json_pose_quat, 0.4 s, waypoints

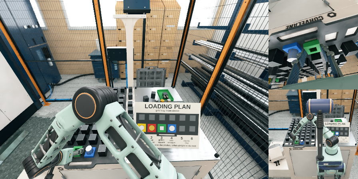R 371 468 45, 58 -1 -81, 2 100 0, 54. Base. Camera 9 131 707, 84 -4 -54, -5 -100 0
{"arm": {"position": [0.371, 0.468, 0.045], "rotation": [0.305, 0.008, 0.952, -0.003], "gripper": 0.054}, "base": [0.000, 0.000, 0.000]}

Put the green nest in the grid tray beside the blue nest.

{"arm": {"position": [0.370, 0.468, 0.037], "gripper": 0.045}}
